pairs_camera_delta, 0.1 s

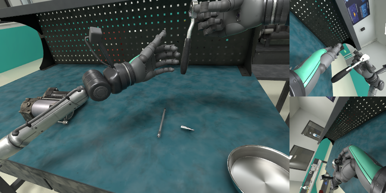R 99 -186 335, -100 8 0, -2 -28 96, 8, tips 16 29 108, 18 60 109, 6 45 63, -10 43 56, -22 42 51. L 91 -109 389, 97 -10 -22, -15 47 -87, 0, tips 64 -96 80, 23 -81 105, 5 -84 111, -14 -78 106, -31 -69 91. Head 19 13. Camera 1156, -10 -85 -51

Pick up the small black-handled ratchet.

R: position x=+0 y=+0 z=+0 grip=-8 thumb thumb_x=+0 thumb_y=+12 thumb_z=-9 index index_x=+5 index_y=-20 index_z=-14 middle middle_x=+0 middle_y=+0 middle_z=+1 ring ring_x=+0 ring_y=+0 ring_z=+0 little little_x=+1 little_y=-1 little_z=+1 | L: position x=+20 y=-7 z=-10 rotation rx=+1.8 ry=-4.5 rz=+4.3 index index_x=+0 index_y=+0 index_z=+0 middle middle_x=+0 middle_y=+0 middle_z=+0 ring ring_x=+0 ring_y=+0 ring_z=+0 little little_x=+0 little_y=+0 little_z=+0 | head pan=+0.0 tilt=+0.1
